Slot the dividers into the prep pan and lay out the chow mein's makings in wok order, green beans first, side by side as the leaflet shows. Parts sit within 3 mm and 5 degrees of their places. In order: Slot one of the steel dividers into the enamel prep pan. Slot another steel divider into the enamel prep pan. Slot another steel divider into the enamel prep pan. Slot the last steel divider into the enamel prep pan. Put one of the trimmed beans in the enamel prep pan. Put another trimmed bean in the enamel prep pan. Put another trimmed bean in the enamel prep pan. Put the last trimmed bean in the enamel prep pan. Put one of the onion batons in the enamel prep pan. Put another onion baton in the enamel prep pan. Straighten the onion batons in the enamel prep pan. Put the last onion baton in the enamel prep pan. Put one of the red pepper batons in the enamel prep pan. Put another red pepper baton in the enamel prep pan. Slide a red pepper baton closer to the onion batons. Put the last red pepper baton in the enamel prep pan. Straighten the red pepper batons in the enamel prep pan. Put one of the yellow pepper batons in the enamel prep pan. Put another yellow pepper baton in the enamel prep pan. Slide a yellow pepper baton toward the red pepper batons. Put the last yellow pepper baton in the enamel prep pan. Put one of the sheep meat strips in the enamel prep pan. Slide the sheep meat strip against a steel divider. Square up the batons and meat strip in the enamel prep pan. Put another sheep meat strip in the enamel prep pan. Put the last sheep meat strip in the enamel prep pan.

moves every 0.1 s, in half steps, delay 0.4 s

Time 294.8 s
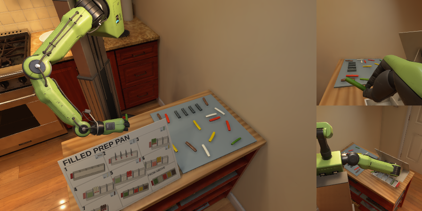C544 R454677402537577553593465486000t515538625i516554626m507545564r490542557e378596407

hold
hold
hold
R495500493496498500500
R490500485492496499500
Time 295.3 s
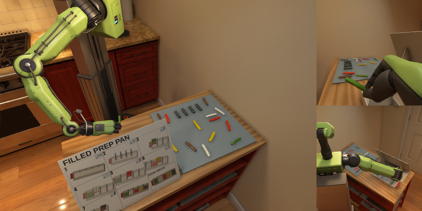C544 R449677400539577551592465482000t515538625i516554626m507545564r490542557e375596409

R481500476486492496500
R472500467480490496500
R463498456476488495500
R455498449470486495500
R450498444468486494500
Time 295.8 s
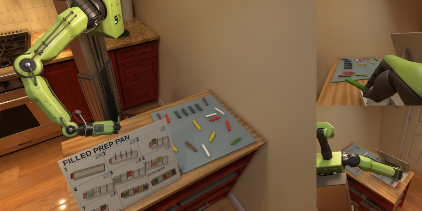C544 R448677399538578549592464485000t515538625i516554626m507545564r490542557e375595408

R448498444468488494500
R448498446468490494500
R447498448466492494500
R451498452468494496500
R455500457470496497500
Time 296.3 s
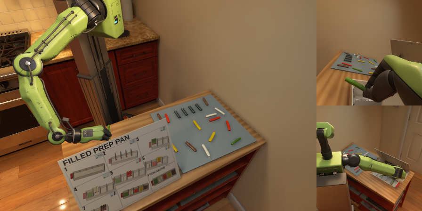C544 R436677384538587531591458507000t515538625i516554626m507545564r490542557e376593406

R462500464474496497500
R469500472480498498500
R478500481486498500500
R485500488490498501500
R493498493
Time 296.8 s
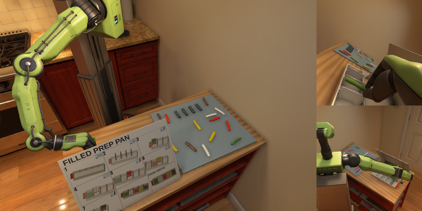C544 R423677369541591507587459526000t515538625i516554626m507545564r490542557e376594407

hold
R500500500
hold
hold
R500500500498498502500
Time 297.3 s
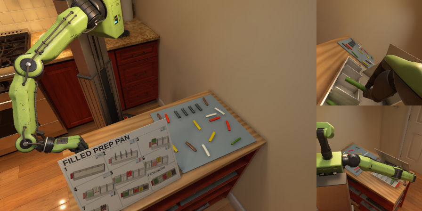C544 R418677365541591499587461531000t515538625i516554626m507545564r490542557e376595407

R500498498494494503500
R500498498491492505500
R500498498489490507500
R500498498489488509500
R500498498491488507500
R502498498493490505500
R500500498496494504500
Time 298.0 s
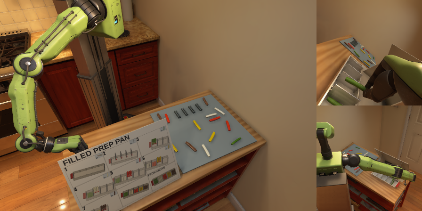C544 R418677364538592496586465537000t515538625i516554626m507545564r490542557e377592406

R500500500
hold
hold
hold
R500508500e500508500
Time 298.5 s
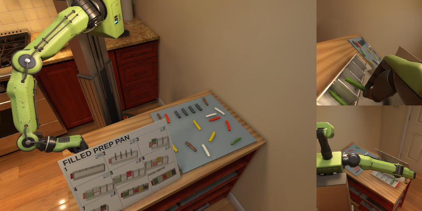C544 R418677363534594493585473546000t515538625i516554626m507545564r490542557e378589404

R500524500e500524500
R500540500e500538500
R500552498e498544502
R500558498e498548502
R500552498500498500500e498544502
R500546498e500542500
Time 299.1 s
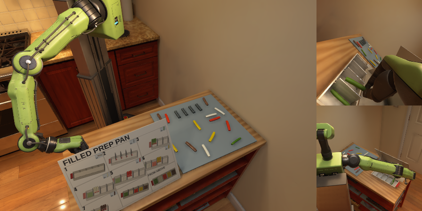C544 R418679364534594493584473546000t515538625i516554626m507545564r490542557e378591404

R500542498t500508497i501492497e500542500
R500534498e502540498
R500520498e502526498
hold
hold
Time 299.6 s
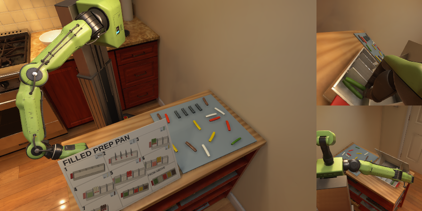C544 R418694364534594492585474546000t515538625i516554626m507545564r490542557e378607404

hold
hold
Ri501493498
R500500500t501504499i501496499
Rt500499500i500500499
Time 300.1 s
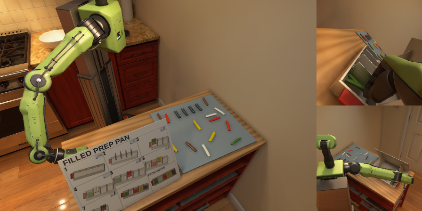C544 R418698363534594493584473547000t515538624i516554626m507545564r490542557e378610404

Rt500498500i500501500
Rt500497500i500503500
Rt500496500i499504500
Ri499506500m500500502r500499503
Rt500498500i499504500r500499505
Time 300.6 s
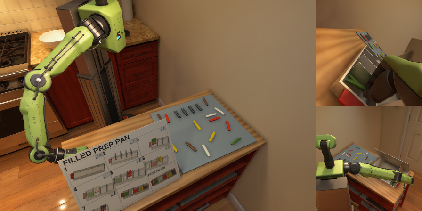C544 R418698364534594493584473547000t515537624i516555626m507545564r490542557e378610404

Ri500502500m500498505r500498506
Rm500499504r500499505
Rr500499504
Rm500500502
Rm500500502
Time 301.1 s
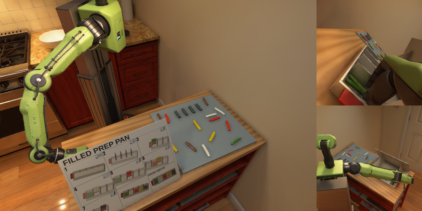C544 R418698363534594493584473547005t514533625i515561626m507545566r490541561e378610404

Rm500500502
Rm500500502
Rm500500502
R500494500502500500500t500492500i499508500m499500502
R500482500506498501500m499500502
R500468498512494503500
R502454498515492506500i500506500m500500501
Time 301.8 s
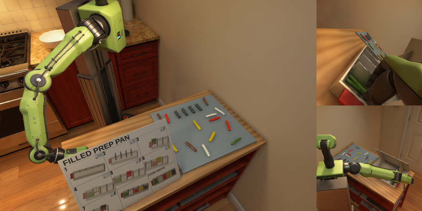C544 R418698363534594493584473547004t514533624i516561626m507543572r490540566e378610404

R504442500521490506500
R507434507528490505500i500501500
R513446524532492504500
R519470542534496502500
R522488553534500502500
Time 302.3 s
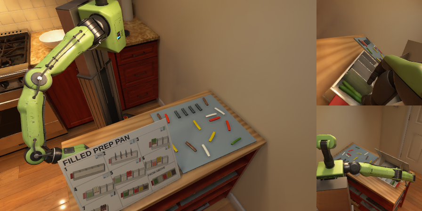C544 R418688363531595507582470548016t514525624i515569626m506544574r490540566e382605400

R524494557534502500500t501500500
R526494559534502500500
R528494559534502500500
R529496562534504500500
R529496564534504500500
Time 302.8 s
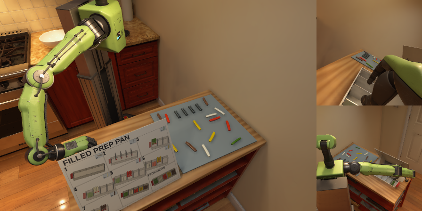C544 R423680375528589537582458539017t514525624i515569626m506544574r490540566e384603399

R527496561534504502500
R529496562534504502500
R531496564534504502500
R529496564534506500500
R527498561532506500500
